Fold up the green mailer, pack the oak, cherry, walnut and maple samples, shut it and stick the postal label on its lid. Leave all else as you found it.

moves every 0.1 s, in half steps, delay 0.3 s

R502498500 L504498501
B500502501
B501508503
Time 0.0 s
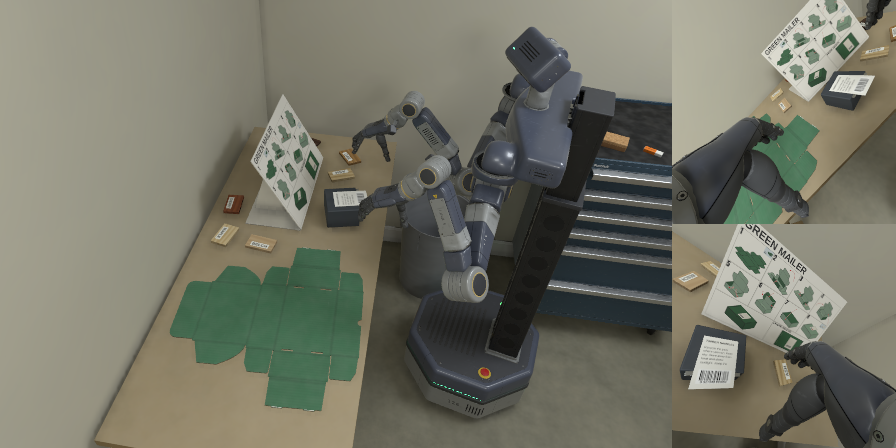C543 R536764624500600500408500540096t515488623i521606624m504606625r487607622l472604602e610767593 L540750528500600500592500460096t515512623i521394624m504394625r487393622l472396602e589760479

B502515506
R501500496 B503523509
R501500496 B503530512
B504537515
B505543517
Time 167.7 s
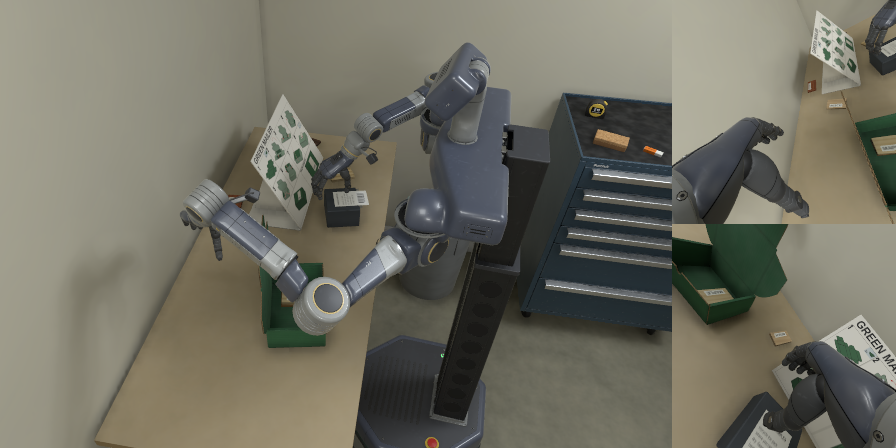C543 R506771587500600500405500468075t515501624i520591625m504591625r488592622l473593608e593712645 L431724487500600500540500408096t515512623i521395624m504394625r487393622l472396602e495704420

B519446427
B518450433
B516456440
B514462448
B512468457
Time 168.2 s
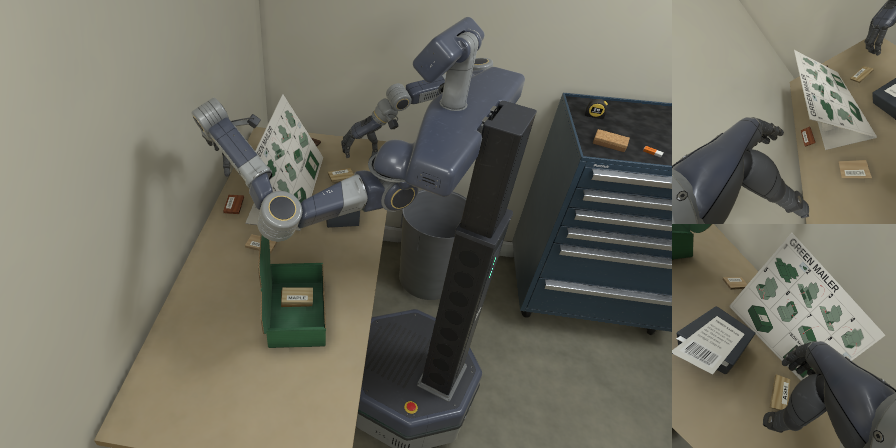C543 R531772640500600500400500497075t515501624i520591625m504591625r488592622l473593608e631712670 L430724566500600500512500401096t515512623i521395624m504394625r487393622l472396602e473704483

B510476467
B507484478
B503492489
hold
hold
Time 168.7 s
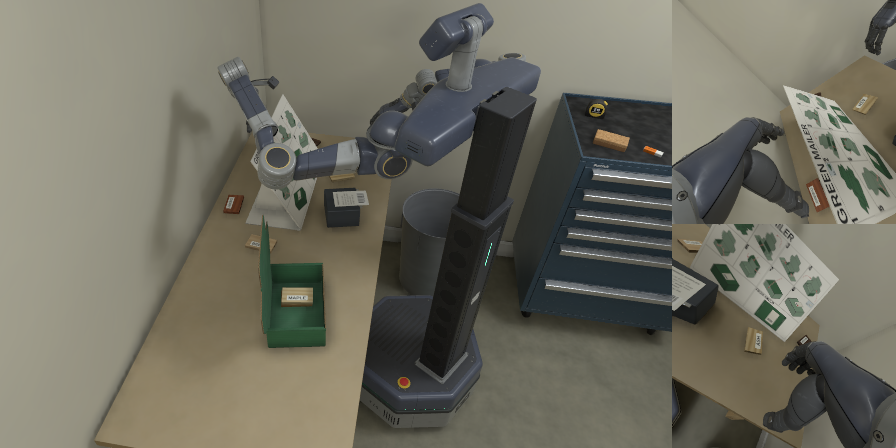C543 R555772669500600500401500515075t515501624i520591625m504591625r488592622l473593608e658712680 L442724615500600500493500400096t515512623i521395624m504394625r487393622l472396602e468704525

hold
hold
hold
hold
hold
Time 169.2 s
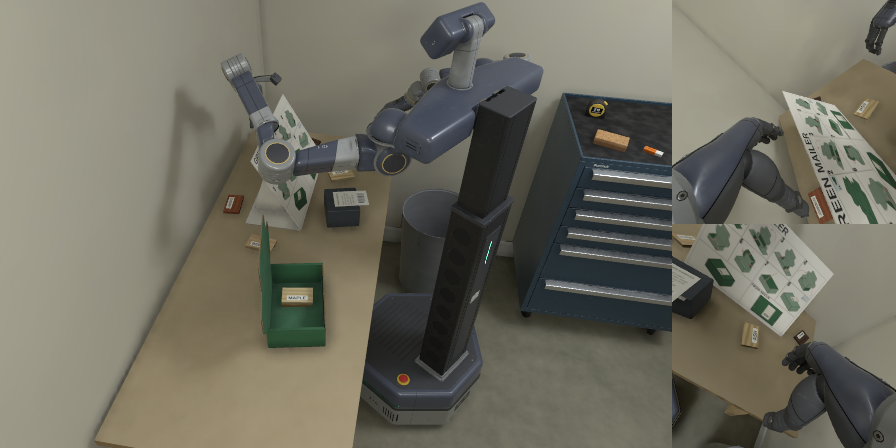C543 R557771671500600500401500517075t515501624i520591625m504591625r488592622l473593608e661712681 L443724618500600500492500400096t515512623i521395624m504394625r487393622l472396602e468704529

hold
R465506515500504500500t500499500i501502500m500502500r500502500l500502499 L486510463500504500500
R425516534500508500500t500491500i501510500m500510500r500510500l500508497 L470522429500508500500
R407518540500508500500t500487499i500514499m500515500r500511500l499510495 L459530417500508500500e513522456
R410518540500508500500m500512500 L461532419500508500500
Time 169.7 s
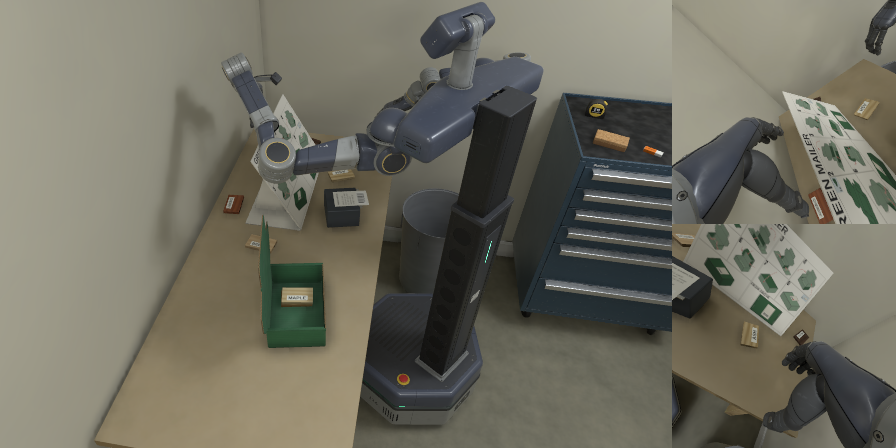C543 R557771672500600500401500517075t515501624i520591625m504591625r488592622l473593608e661712681 L444724619500600500492500400096t515512623i521395624m504394625r487393622l472396602e468704529

R413516540502508501500i500505499r500506500l499507497e411512533 L469540425500510500500
R414516538502508501500l499506497e409510526 L474552434500512500500
R413516540502510501500e409514519 L479568449500518500500
R412518541500510503500e410516512 L482580465500520500500
R413518543500508503500e412514506 L488588480498520499500
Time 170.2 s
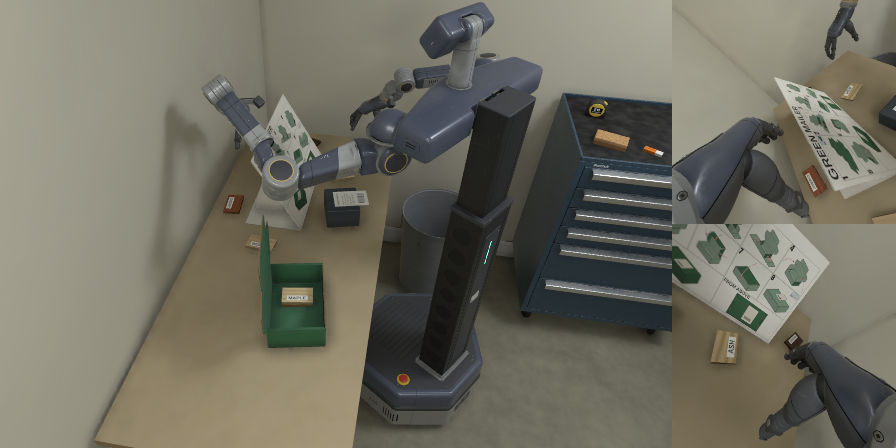C543 R535776682501600500403501524096t515489623i521606624m504606625r488604622l473600605e637718693 L434732599500600500484500401096t515512623i521395624m504394625r487393622l472396602e471711519

R413516543502508501500e413510501 L492590488498520499500
R413516543502510501500e413508496 L494590492499520502500
R413516540502510501500e411510489 L494590492500520503500
R414516541502508501500e409512482 L495590493500520500500
R414516541500508503500e408510476 L493588499500518500500
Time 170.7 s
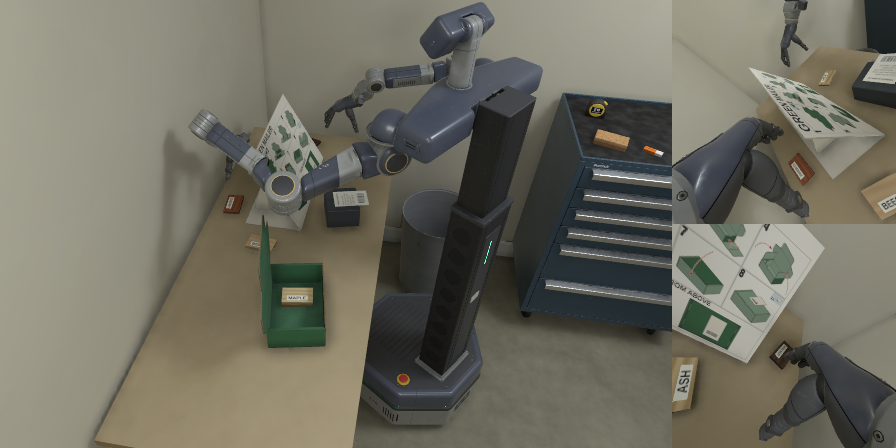C543 R513781692501600500405501531096t515488623i521605625m504606625r488607622l472604602e613721696 L429752590501600500468500405096t515512623i521395624m504394625r487393622l472396602e473722518

R413516543500508503500e405506468 L491580514500508500500
R419514539502508501500 L490572531500494500500
R451508525 L490562544499482502500
R485502509 L489552551499476502500
R505496504502502504500 L491546555500476503500
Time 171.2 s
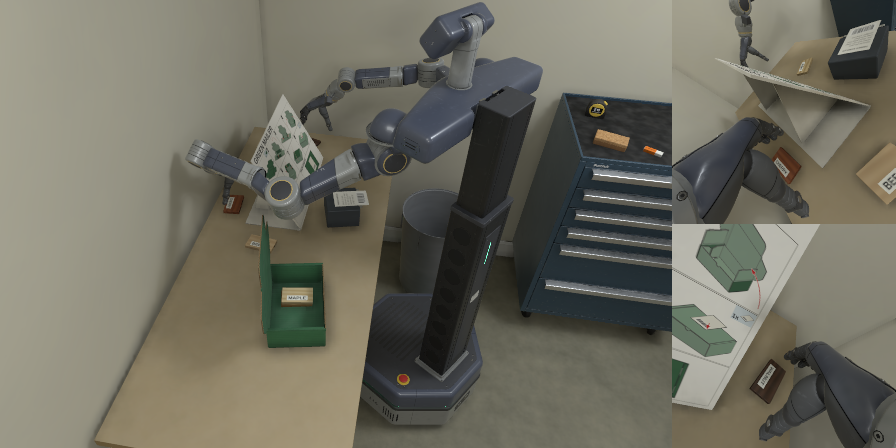C543 R486787704501600499408501539096t515488623i521605625m504606625r488607622l472604602e588723690 L426779590501600500452501412096t515512623i521395624m504394625r487393622l472396602e473731525

R506496502 L492544553502478501500
L496526533502486501500
R501500498
hold
hold
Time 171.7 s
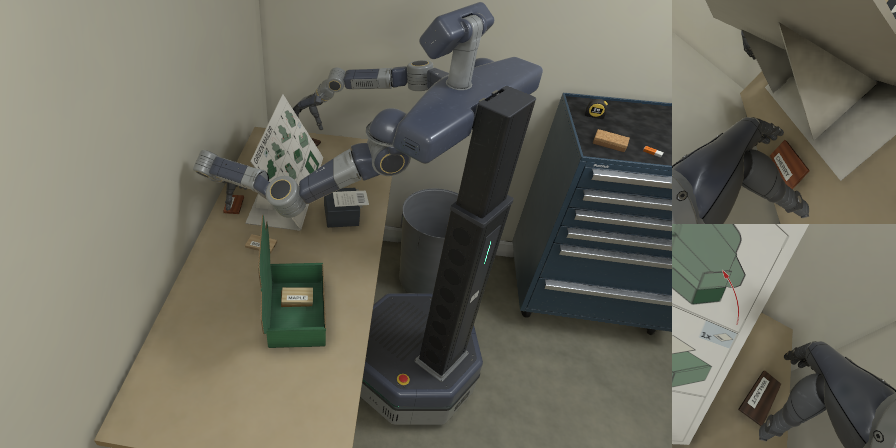C543 R479788708500600500409500542096t515488623i521605625m504606625r488607622l472604602e581724687 L423795604501600500470500405096t515512623i521395624m504394625r487393622l472396602e473737535

hold
hold
R504498501 L505498504
R504498501
hold
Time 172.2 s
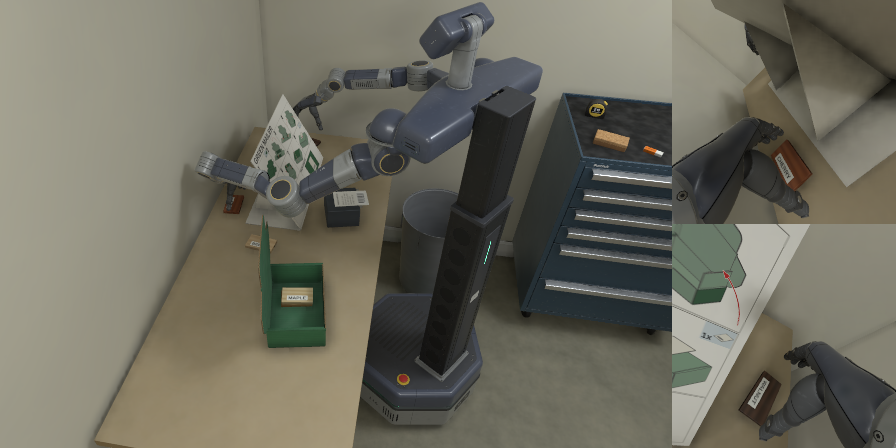C543 R479788708500600500409500542096t515488623i521605625m504606625r488607622l472604602e581724687 L422796605500600500472500404096t515512623i521395624m504394625r487393622l472396602e473738535

L503496500
hold
hold
R503528503500508500500 L498510512500490500500
R502556504500514500500 L492520522500478500500e500502513
R502566501500510500500 L491526526500474500500
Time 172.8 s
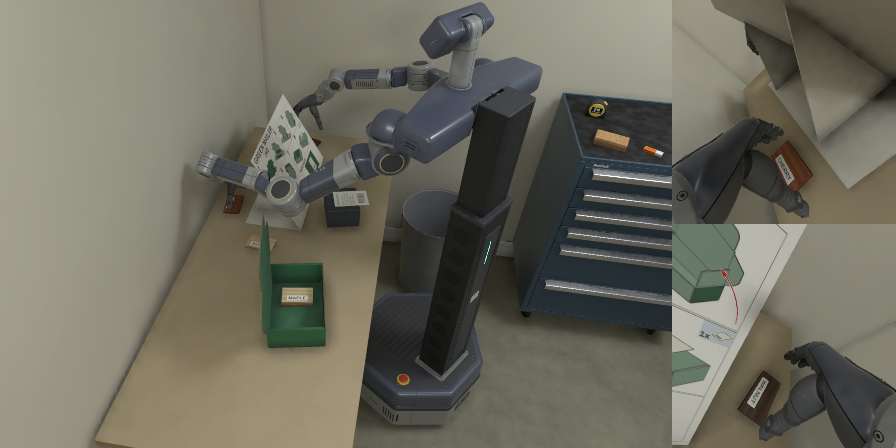C543 R479788708500600500409500542096t515488623i521605625m504606625r488607622l472604602e581724687 L422796605500600500472500404096t515512623i521395624m504394625r487393622l472396602e473738536

R503560500 L490528525500478500500
R506550499 L497534516500486500500
R503540500 L502536504
R503532500 L503530500
R504522498 L503522500
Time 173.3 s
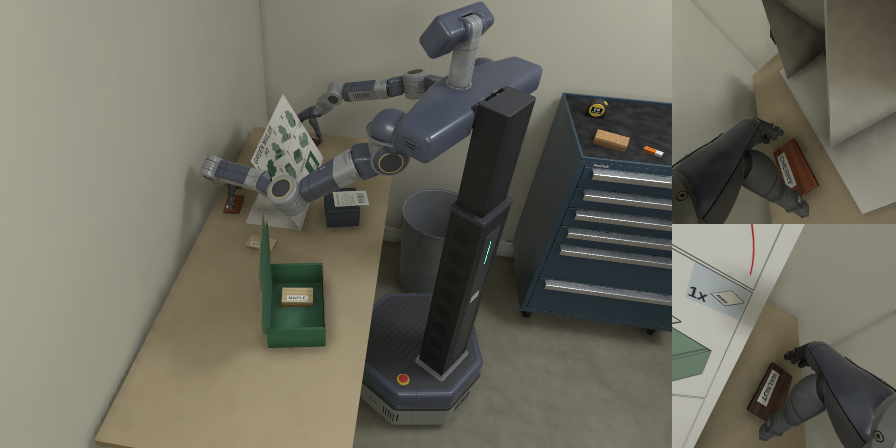C543 R479802709500600500412500548096t515488623i521605625m504606625r488607622l472604602e578730683 L420803611501600500489500401096t515512623i521395624m504394625r487393622l472396602e473740538

R504510498 L503510500
hold
R503502500 Lm500500501
R503502500
Rt500503501i500496501m500496500r500496500l500497502 Lt500496501i500504501m500506501r500504500l500503502
